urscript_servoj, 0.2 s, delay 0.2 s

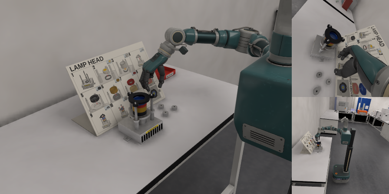R joints 84 47 -78 102 96 -62 -14, 539 -54 148, 1 1 -100, 40 92 1, 41, tips 15 19 125, 24 75 126, 6 74 126, -10 40 66, -21 39 60. Torso joints 639. Base. Camera -123 687 643, 61 -63 -48, -74 -68 -4
servoj([1.4717, 0.8189, -1.3653, 1.7768, 1.6726, -1.0767, -0.2445])
rq_move(147)
set_thumb([0.015, 0.019, 0.125])
set_index([0.024, 0.075, 0.126])
set_middle([0.006, 0.074, 0.126])
set_ring([-0.010, 0.040, 0.066])
set_little([-0.021, 0.039, 0.060])
set_torso([0.639])
set_base([0.000, 0.000, 0.0000])

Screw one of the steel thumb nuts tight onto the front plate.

servoj([1.3463, 0.8270, -1.3376, 1.5430, 1.9037, -1.1934, -0.9058])
rq_move(167)
set_thumb([0.015, 0.022, 0.125])
set_index([0.024, 0.071, 0.126])
set_middle([0.006, 0.071, 0.126])
set_little([-0.020, 0.039, 0.060])
set_torso([0.641])
set_base([0.000, 0.000, -0.0001])
